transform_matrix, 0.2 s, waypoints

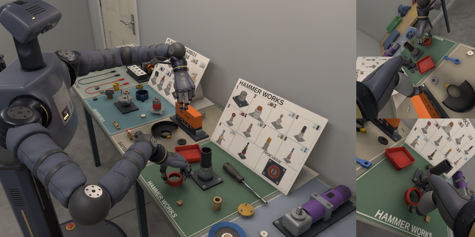R 494 -96 42, 0 0 -100, 87 49 0, 52, tips 15 15 124, 21 82 125, 3 81 125, -13 75 122, -27 87 109. L 530 190 184, 0 0 -100, -25 97 0, 47, tips 15 -16 124, 23 -78 125, 6 -77 125, -10 -41 66, -22 -39 60. Base. Camera 508 -972 836, 1 85 -53, 100 -2 -2
right matrix: -0.493 0.870 0.004 0.494 0.870 0.493 0.002 -0.096 -0.001 0.004 -1.000 0.042; gripper: 0.052; thumb: 0.015 0.015 0.124; index: 0.021 0.082 0.125; middle: 0.003 0.081 0.125; ring: -0.013 0.075 0.122; little: -0.027 0.087 0.109
left matrix: -0.969 -0.245 -0.002 0.530 -0.245 0.969 0.003 0.190 0.001 0.004 -1.000 0.184; gripper: 0.047; thumb: 0.015 -0.016 0.124; index: 0.023 -0.078 0.125; middle: 0.006 -0.077 0.125; ring: -0.010 -0.041 0.066; little: -0.022 -0.039 0.060
base: 0.000 0.000 0.000

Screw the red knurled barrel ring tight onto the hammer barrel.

right matrix: -0.531 0.847 0.004 0.494 0.847 0.531 0.002 -0.096 -0.001 0.004 -1.000 0.087; gripper: 0.037; thumb: 0.016 0.043 0.118; index: 0.020 0.064 0.123; middle: 0.004 0.070 0.123; little: -0.027 0.086 0.109
left matrix: -0.969 -0.245 -0.001 0.530 -0.245 0.969 0.003 0.190 0.000 0.003 -1.000 0.184; thumb: 0.015 -0.015 0.124; middle: 0.006 -0.078 0.125; ring: -0.010 -0.041 0.065
